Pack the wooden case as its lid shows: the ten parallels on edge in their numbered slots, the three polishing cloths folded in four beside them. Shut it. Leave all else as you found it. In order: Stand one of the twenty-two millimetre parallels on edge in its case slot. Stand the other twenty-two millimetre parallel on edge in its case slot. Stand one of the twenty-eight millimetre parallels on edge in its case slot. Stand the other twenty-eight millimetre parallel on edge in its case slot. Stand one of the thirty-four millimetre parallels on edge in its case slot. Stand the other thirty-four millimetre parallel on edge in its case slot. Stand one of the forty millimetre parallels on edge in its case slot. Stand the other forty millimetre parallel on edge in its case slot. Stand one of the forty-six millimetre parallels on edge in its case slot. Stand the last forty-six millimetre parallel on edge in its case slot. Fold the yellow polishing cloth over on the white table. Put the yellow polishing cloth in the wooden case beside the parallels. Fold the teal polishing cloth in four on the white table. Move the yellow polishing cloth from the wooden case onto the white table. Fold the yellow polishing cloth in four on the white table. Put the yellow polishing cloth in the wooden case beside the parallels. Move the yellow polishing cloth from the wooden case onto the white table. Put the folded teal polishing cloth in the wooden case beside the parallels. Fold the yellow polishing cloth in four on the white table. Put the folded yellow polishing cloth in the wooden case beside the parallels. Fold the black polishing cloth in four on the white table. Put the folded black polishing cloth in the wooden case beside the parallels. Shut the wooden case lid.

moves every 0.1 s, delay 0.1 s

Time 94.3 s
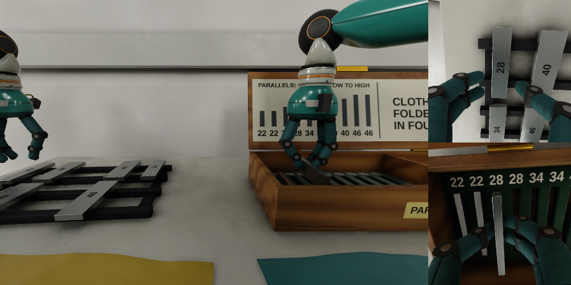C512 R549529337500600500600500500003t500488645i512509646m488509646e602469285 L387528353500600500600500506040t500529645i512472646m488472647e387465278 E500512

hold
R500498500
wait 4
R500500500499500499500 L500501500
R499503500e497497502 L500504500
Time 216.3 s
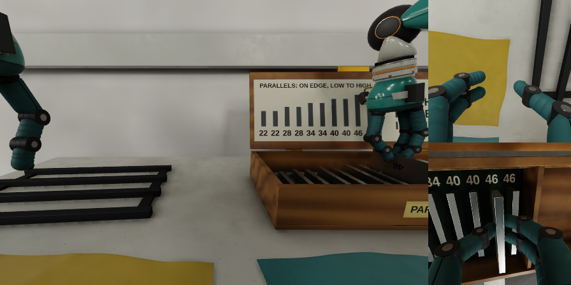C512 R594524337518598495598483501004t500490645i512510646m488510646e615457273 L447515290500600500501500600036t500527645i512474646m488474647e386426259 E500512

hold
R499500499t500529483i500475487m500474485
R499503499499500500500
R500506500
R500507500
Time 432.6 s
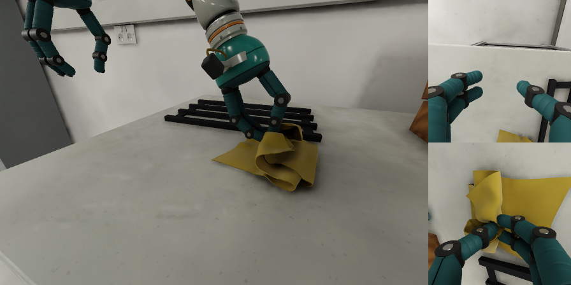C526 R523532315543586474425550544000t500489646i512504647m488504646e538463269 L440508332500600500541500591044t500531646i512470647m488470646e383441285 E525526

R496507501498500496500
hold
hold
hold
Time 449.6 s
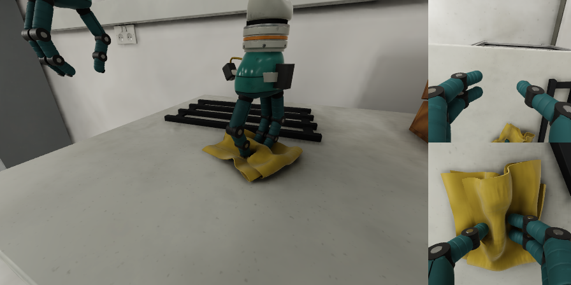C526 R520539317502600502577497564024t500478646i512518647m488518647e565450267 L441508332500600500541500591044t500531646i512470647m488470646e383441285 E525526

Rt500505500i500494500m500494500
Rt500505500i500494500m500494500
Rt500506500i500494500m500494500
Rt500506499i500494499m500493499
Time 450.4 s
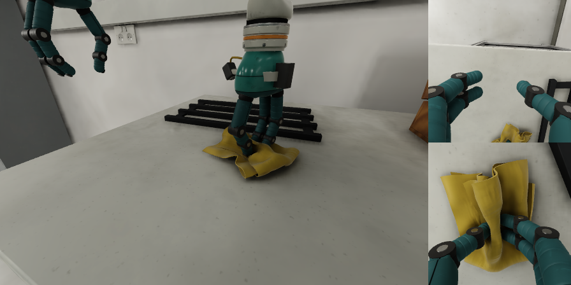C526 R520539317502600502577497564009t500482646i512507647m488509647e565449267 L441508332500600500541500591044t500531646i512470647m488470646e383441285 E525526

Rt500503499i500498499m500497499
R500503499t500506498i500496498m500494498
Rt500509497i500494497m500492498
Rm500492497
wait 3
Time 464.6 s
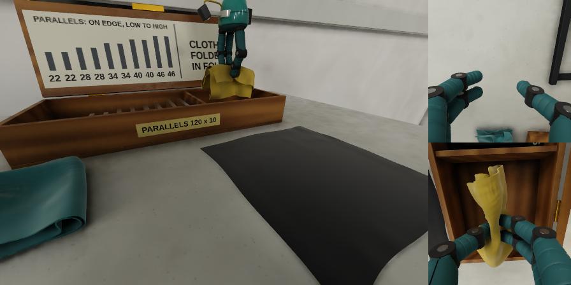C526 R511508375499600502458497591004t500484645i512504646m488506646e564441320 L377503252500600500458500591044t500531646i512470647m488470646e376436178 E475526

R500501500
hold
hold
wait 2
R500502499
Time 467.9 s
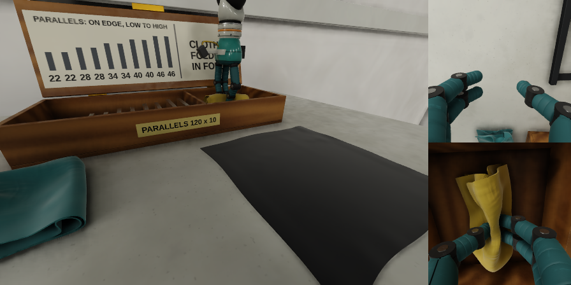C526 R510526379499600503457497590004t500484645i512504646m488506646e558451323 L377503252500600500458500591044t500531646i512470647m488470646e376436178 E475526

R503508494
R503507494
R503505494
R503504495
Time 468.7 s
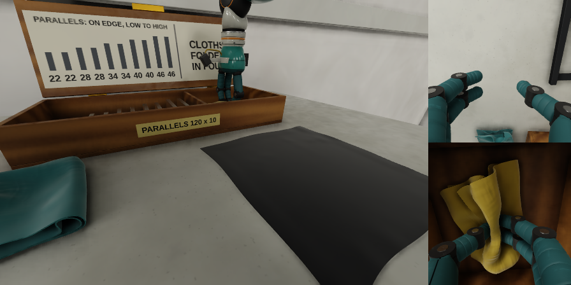C526 R512530375499600503458497590004t500484645i512504646m488506646e562451323 L377503252500600500458500591044t500531646i512470647m488470646e376436178 E475526

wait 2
R500501500
R500503501
R499504502
R498505502
R499506502
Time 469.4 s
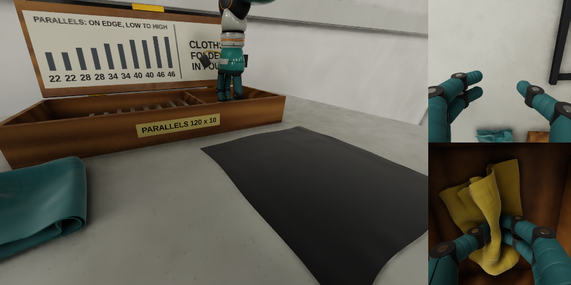C526 R511531376499600503457497590004t500484645i512504646m488506646e562452323 L377503252500600500458500591044t500531646i512470647m488470646e376436178 E475526

R500505502
R500505501
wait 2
Rt500508497m500494498
Rt500502499i500503500m500502500
Rt500489500i500518501m500517501
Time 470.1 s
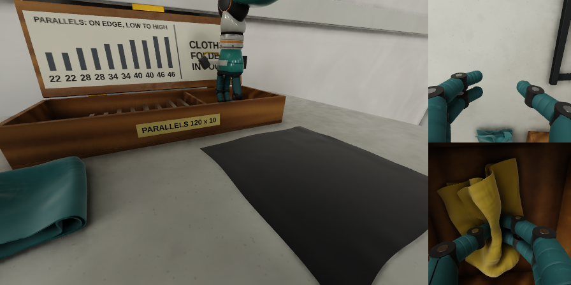C526 R511532377499600503457497590004t500484645i512504646m488506646e561453323 L377503252500600500458500591044t500531646i512470647m488470646e376436178 E475526

Rt500481500i500528500m500526500
Rt500479501i500527500m500527500
Rt500481501
Rt500485501m500509500
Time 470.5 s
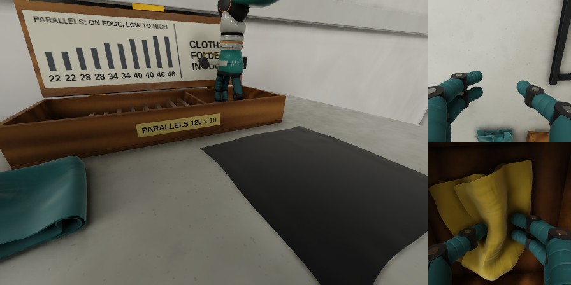C526 R511532377499600503457497590038t500472645i512527647m488527647e561453323 L377503252500600500458500591044t500531646i512470647m488470646e376436178 E475526

Rt500488500m500502500
Ri500501500
Rt500496500i500499499
Rt500508500i500494499m500495500
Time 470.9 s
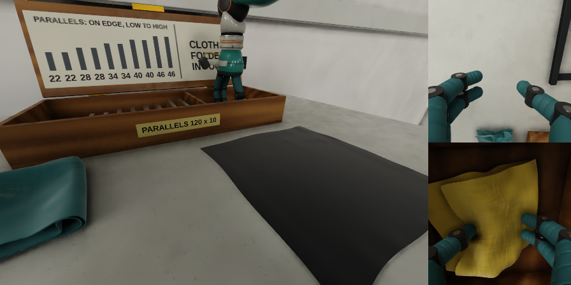C526 R511532377499600502457497590058t500460645i512535647m488535646e561453323 L377503252500600500458500591044t500531646i512470647m488470646e376436178 E475526

Rt500518498i500488498m500489498
Rt500526495i500483497m500483497
Rt500519496m500487497
Rt500511498i500490498m500490498
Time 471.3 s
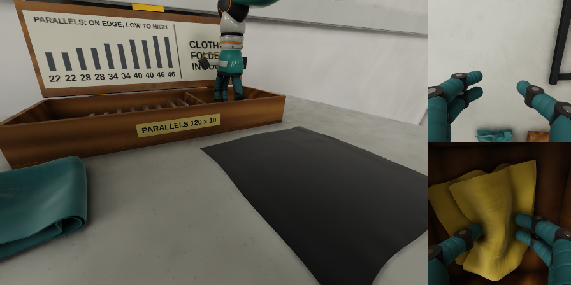C526 R511532376499600502457498590034t500474643i512525645m488526645e561453323 L377503252500600500458500591044t500531646i512470647m488470646e376436178 E475526

Rt500502501i500495500m500495500
Rt500499502i500499501m500498501
Rt500497503i500501502m500501502
Rt500497502
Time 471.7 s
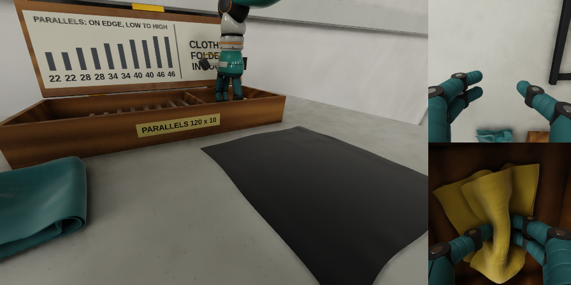C526 R511532376499600503457497590017t500483642i512517644m488517645e561453323 L377503252500600500458500591044t500531646i512470647m488470646e376436178 E475526

Rt500492503i500506502m500506502
Rt500483503i500515502m500515502
Rt500477502i500521501m500521501
Rt500478501i500518500m500518500
Rt500481501
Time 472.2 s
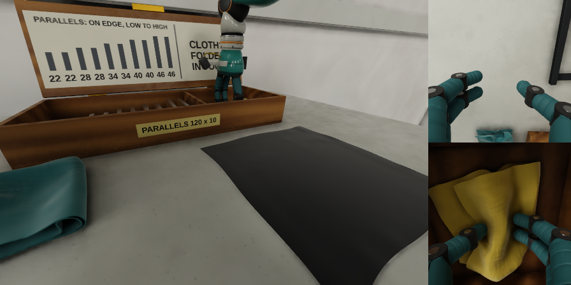C526 R511532377499600503457497590040t500472645i512529647m488530647e561453323 L377503252500600500458500591044t500531646i512470647m488470646e376436178 E475526

Rt500486500
Rt500489500
Rt500491500
hold
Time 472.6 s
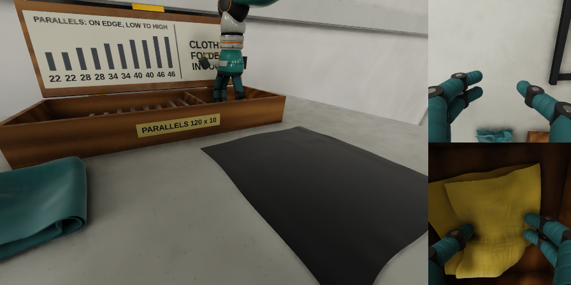C526 R511532377499600502457497590066t500457645i512540646m488539646e561453323 L377503252500600500458500591044t500531646i512470647m488470646e376436178 E475526

Rt500496500
Rt500502500i500497500m500498500
Rt500509500i500494500m500494500
Rt500514499i500490499m500490499
Rt500512499i500492499m500492499
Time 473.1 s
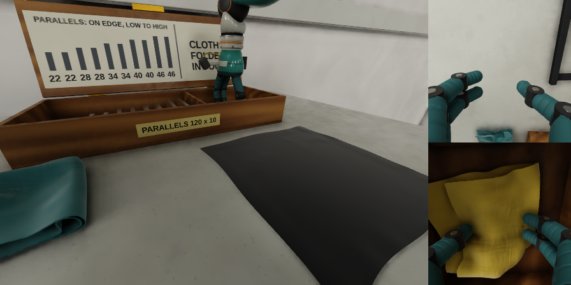C526 R511532376499600502457498590061t500458645i512536646m488536646e561453323 L377503252500600500458500591044t500531646i512470647m488470646e376436178 E475526

R500501501t500508500m500494500
R500497501i500496500m500496500
R500492501
R500488500i500498501
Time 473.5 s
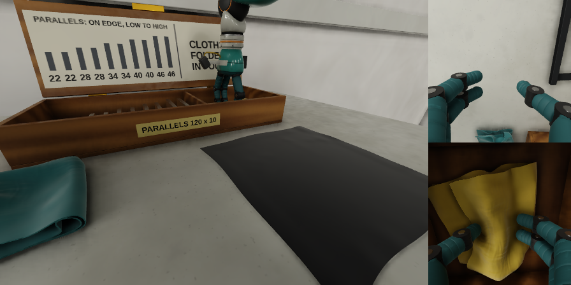C526 R511531377499600502457497590044t500468644i512529645m488529646e561453323 L377503252500600500458500591044t500531646i512470647m488470646e376436178 E475526

R500485500t500491501i500511501m500511501
R500482500t500491501
R499479499
R498476497t500500501i500502500m500502500e501486497
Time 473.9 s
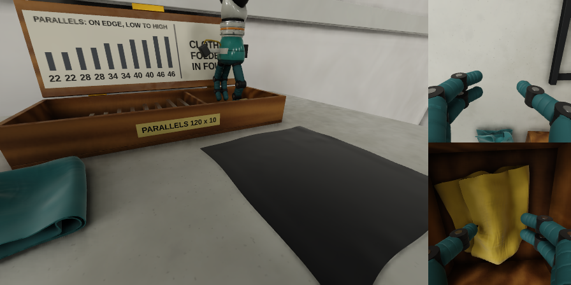C526 R511524376499600503458497590058t500461645i512537647m488536647e562450323 L377503252500600500458500591044t500531646i512470647m488470646e376436178 E475526

R497472496t500502500i500499500e499483497
R497472495t500501500i500499500m500499500
R497475496t500510498i500492499m500492499
R498482497t500503500i500497500m500497500
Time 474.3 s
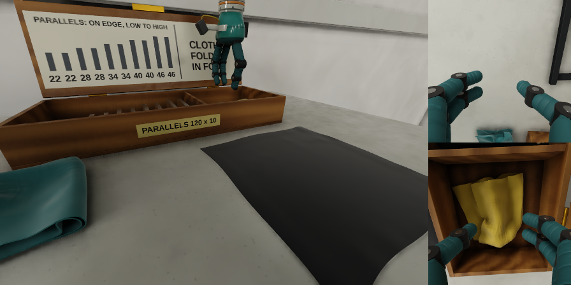C526 R510513375499600503458497590058t500462646i512537647m488537647e562444321 L377503252500600500458500591044t500531646i512470647m488470646e376436178 E475526

R499489498t500512498i500491499m500491499
R499496499t500498500i500501500m500501500
hold
R500500500t500495501
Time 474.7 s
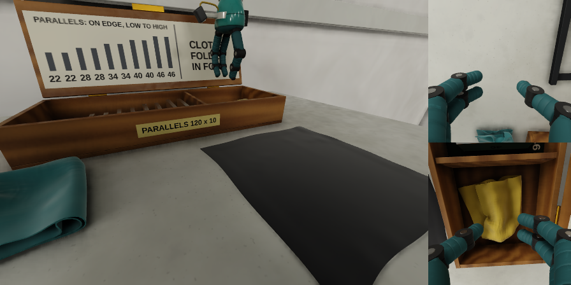C526 R509508374499600503458497591045t500469645i512532646m488531646e563441321 L377503252500600500458500591044t500531646i512470647m488470646e376436178 E475526

hold
hold
R501501500
R502503501
R504508503i500499500m500499500
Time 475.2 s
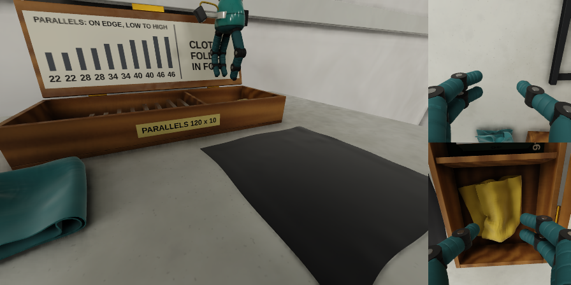C526 R509508374499600503458497591052t500465645i512534646m488534646e563441321 L377503252500600500458500591044t500531646i512470647m488470646e376436178 E475526

R507512504i500500501m500500501
R511516506t500505499i500497500m500497500
R514518507t500502500i500498500m500498500
R515520507t500507499i500495499m500495499
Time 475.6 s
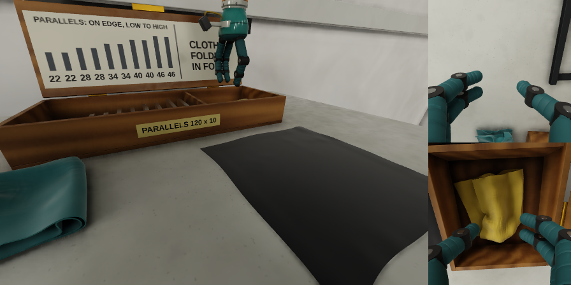C526 R512513376499600503458497591051t500466645i512534647m488533647e564444321 L377503252500600500458500591044t500531646i512470647m488470646e376436178 E475526

R513520507t500500501i500499500m500499500
R511520506t500503500i500497500m500497500
R508518504t500498501i500500501m500501501e501506501
R505516502
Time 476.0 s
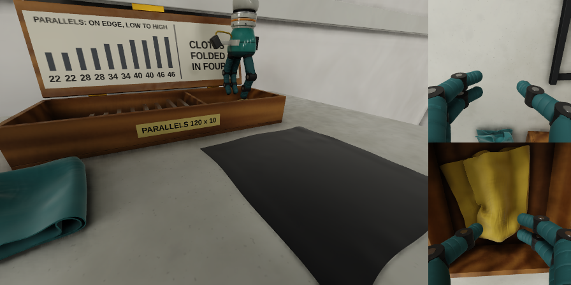C526 R518522379499600502458497590044t500469645i512531646m488530646e567449322 L377503252500600500458500591044t500531646i512470647m488470646e376436178 E475526

R502515501t500498500i500501500m500501500
R501514500
R500511500
R500509500
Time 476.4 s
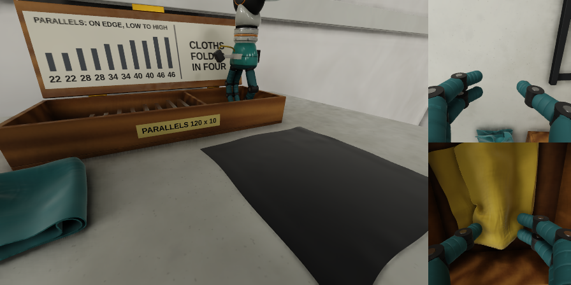C526 R520529379499600502457497590046t500468646i512531647m488531647e566451322 L377504252500600500458500591044t500531646i512470647m488470646e376436178 E475526

R500508500
R499506500
R499504500
R500502500
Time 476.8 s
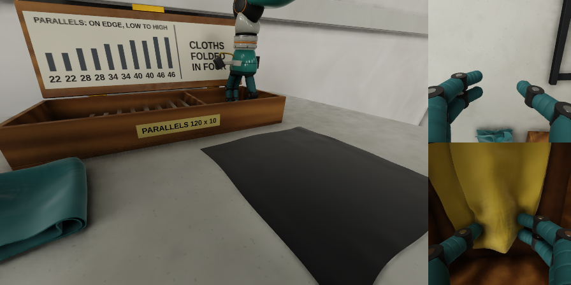C526 R520532379499600503457497590046t500468645i512531646m488531647e566453323 L377503252500600500458500591044t500531646i512470647m488470646e376436178 E475526

R500503500
hold
hold
hold
hold
hold
hold
Rt500500501
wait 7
Rt500499500
R499503501t500495500i500504500m500504500
Rt500485500i500513500m500512500
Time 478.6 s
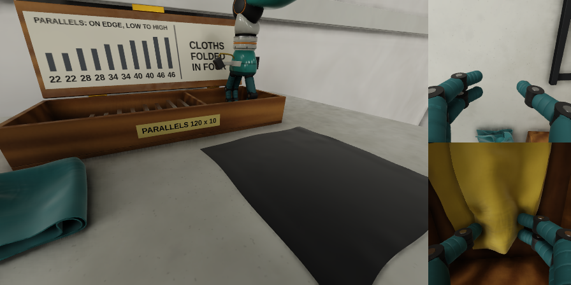C526 R520532379499600502457498590046t500468646i512531646m488531647e566454323 L377503252500600500458500591044t500531646i512470647m488470646e376436178 E475526

R499503502t500480499i500515500m500514500
Rt500480499
Rt500485499i500509500m500506500
Rt500489499i500508500
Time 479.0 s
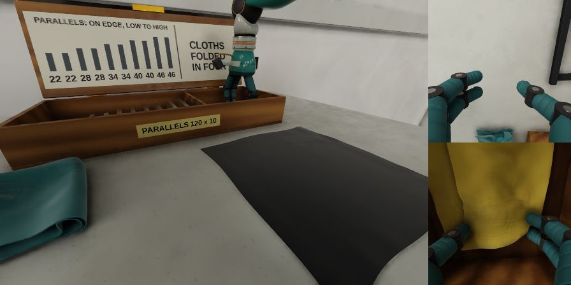C526 R519532380499600502457497590075t500451645i512542646m488544647e565454323 L377503252500600500458500591044t500531646i512470647m488470646e376436178 E475526

Rt500494499i500508500
Rt500499500
Rt500503501i500501500m500499500
Rt500512501i500494500m500495500
Rt500518501i500489500m500490500
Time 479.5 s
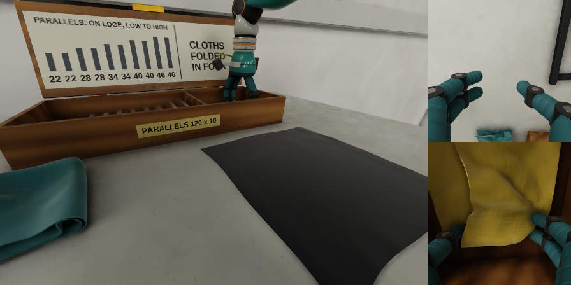C526 R519533380499600502457497590085t500445644i512548646m488546647e565454323 L377503252500600500458500591044t500531646i512470647m488470646e376436178 E475526

Rt500524499i500484499m500486499
Rt500517499i500489499m500490499
Rt500511499i500491499m500491499
Rt500506500i500493500m500493500
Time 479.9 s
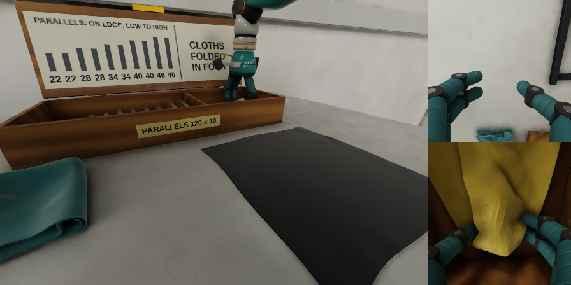C526 R519533380499600502457498590051t500466645i512534646m488534646e565454323 L377503252500600500458500591044t500531646i512470647m488470646e376436178 E475526

Rt500503500
hold
Rm500498500
hold
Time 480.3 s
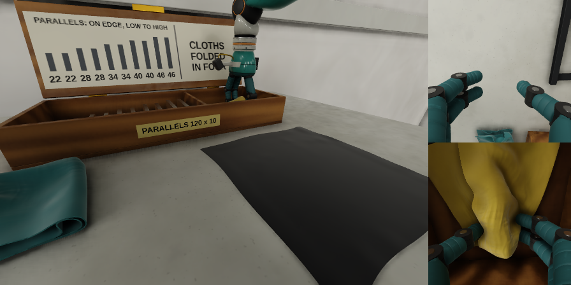C526 R519533380499600502457498590040t500470644i512527646m488527646e565454323 L377503252500600500458500591044t500531646i512470647m488470646e376436178 E475526

R500500500t500500501i500500501
hold
R500497501t500499501
R500493501i500499500
R499489500
R498486499
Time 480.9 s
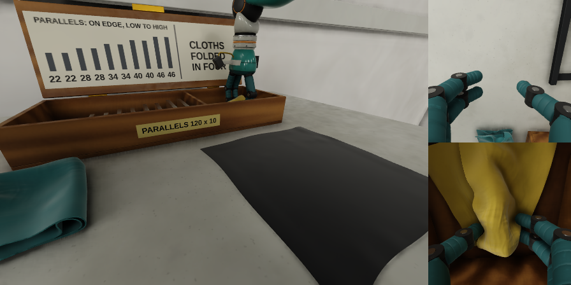C526 R519531380499600502457497590041t500469645i512528647m488527646e565453323 L377503252500600500458500591044t500531646i512470647m488470646e376436178 E475526

R495483497t500499500i500501500m500501501
R492481495t500494500i500507500m500507501
R488479493i500509500m500509500e495485498
R484478491t500493500i500509500m500509500
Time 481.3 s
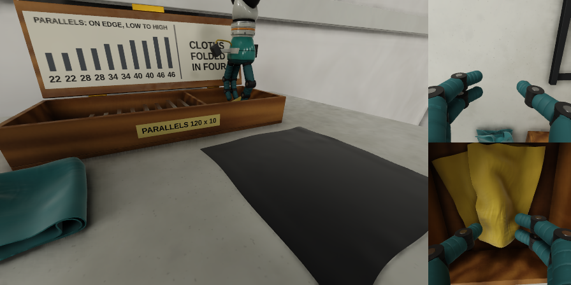C526 R517524379499600503457497590043t500468645i512529646m488528647e566450322 L377503252500600500458500591044t500531646i512470647m488470646e376436178 E475526

R483480491t500499500i500502500m500502500
R486484492t500501500
R490489494
R494493497
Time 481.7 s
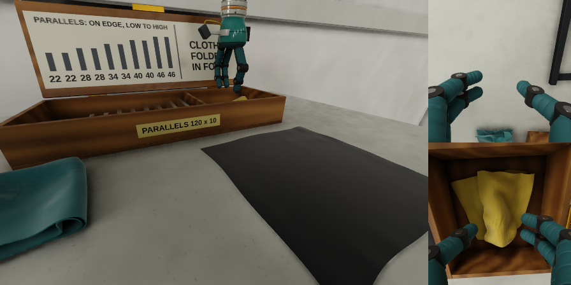C526 R511515375499600503458497591054t500463645i512535646m488535647e563444321 L377503252500600500458500591044t500531646i512470647m488470646e376436178 E475526

R498497499
hold
hold
R501501501
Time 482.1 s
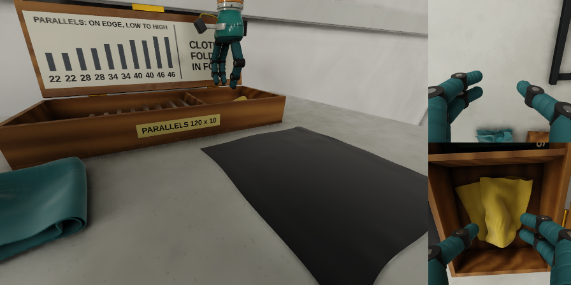C526 R509513374499600503458497590053t500464645i512534646m488534647e562443321 L377503252500600500458500591044t500531646i512470647m488470646e376436178 E475526

R503503501t500499500i500502500m500502500
R507509502
R511514504t500497500i500503500m500504500
R515518506i500503500
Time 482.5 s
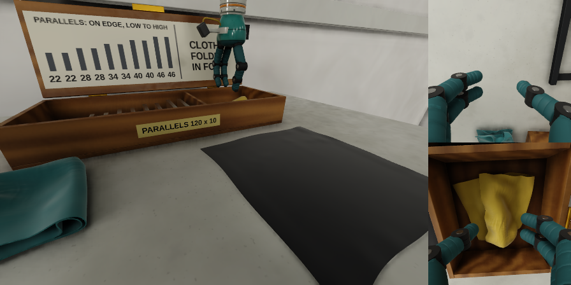C526 R511516375499600503458497591054t500464645i512535646m488535647e563444321 L377503252500600500458500591044t500531646i512470647m488470646e376436178 E475526

R516519506t500496500i500503500m500503500
R514520505501500501500m500502500
R511519504
R506517502
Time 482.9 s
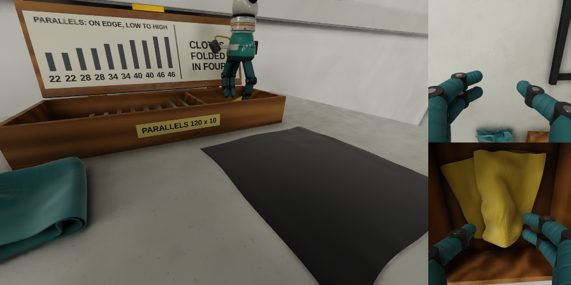C526 R518524377498600503458496590061t500460645i512538646m488538647e567448322 L377503252500600500458500591044t500531646i512470647m488470646e376436178 E475526

R502515501
R500513500e497503501
R500511500
R500507500
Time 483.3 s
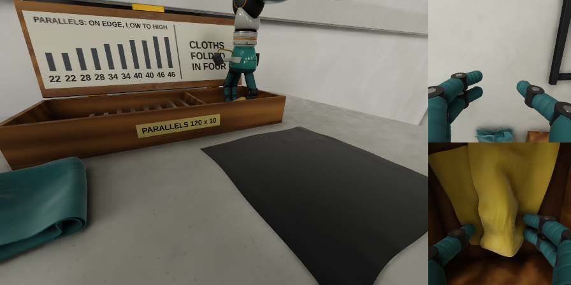C526 R519531378498600503457496590062t500460645i512538646m488538647e567451322 L377503252500600500458500591044t500531646i512470647m488470646e376436178 E475526

R501506500
R500503500
R500502500
hold
hold
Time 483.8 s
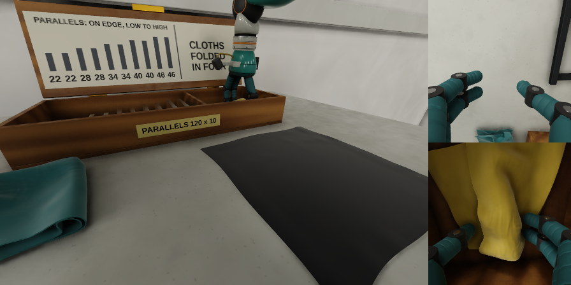C526 R519532378498600503457496590062t500460645i512538646m488538647e567452322 L377503252500600500458500591044t500531646i512470647m488470646e376436178 E475526

Rt500496500i500505500m500504500
Rt500486500i500515500m500513500
Rt500484500i500517500m500512500
Rt500485500i500516500
Rt500490500i500510499
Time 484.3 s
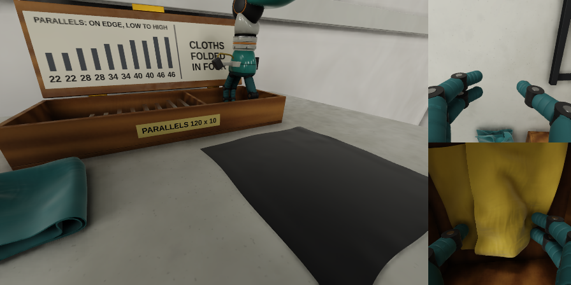C526 R519532378498600503457496590085t500448645i512551647m488549647e567452322 L377503252500600500458500591044t500531646i512470647m488470646e376436178 E475526

hold
Ri500503499
Rt500499500i500500499
Rt500509500i500497501m500496500
Rt500519500i500489501m500490500
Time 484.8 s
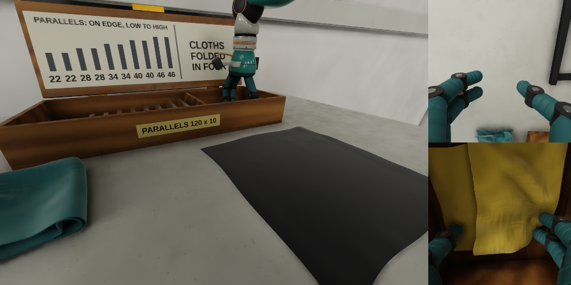C526 R519532378498600503457496590095t500442646i512557646m488551647e567452322 L377503252500600500458500591044t500531646i512470647m488470646e376436178 E475526

Rt500529498i500481501m500482499
Rt500529497i500479500m500481499
Rt500519498i500486500
Ri500489499m500489499
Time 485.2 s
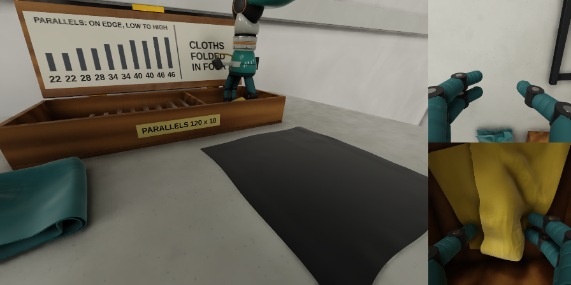C526 R519533378498600503457497590055t500467644i512541647m488537646e567452322 L377503252500600500458500591044t500531646i512470647m488470646e376436178 E475526

Rt500507500i500490499m500490499
Rt500504500
Ri500496499m500495500
Rt500500501i500498500
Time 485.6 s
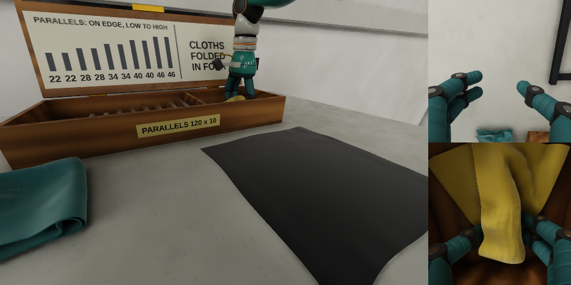C526 R519533378498600503457496590032t500478644i512529646m488525645e567452322 L377503252500600500458500591044t500531646i512470647m488470646e376436178 E475526

Rm500499501
Rt500499501i500500501
hold
Rt500498501i500501501m500500501
Rt500491502i500507501m500508501
Rt500481502i500514501m500517501
Rt500477501i500517500m500521500
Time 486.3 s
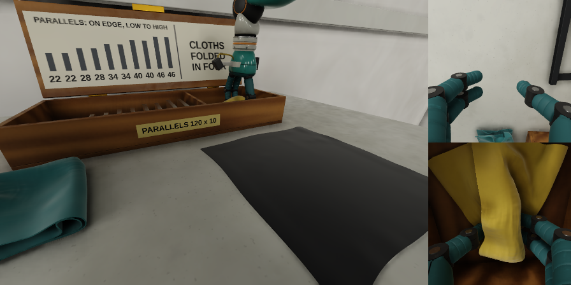C526 R519532378498600503457496590037t500475645i512530647m488526647e567452322 L377503252500600500458500591044t500531646i512470647m488470646e376436178 E475526

Rt500479500
Rt500483499
Rt500488499
Rt500492499
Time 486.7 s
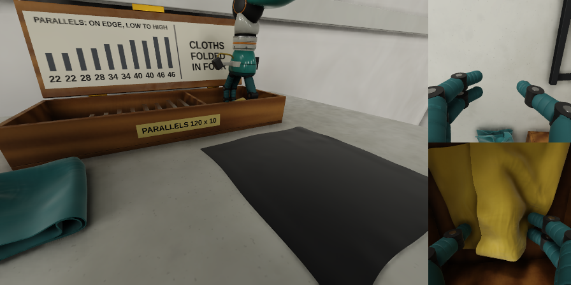C526 R519532378498600503457496590075t500452645i512544647m488544647e567452322 L377503252500600500458500591044t500531646i512470647m488470646e376436178 E475526

hold
R500501500t500498500
Rt500501500i500501500
Rt500504501i500498500m500498500
Rt500510501i500495500m500495500
Rt500510501
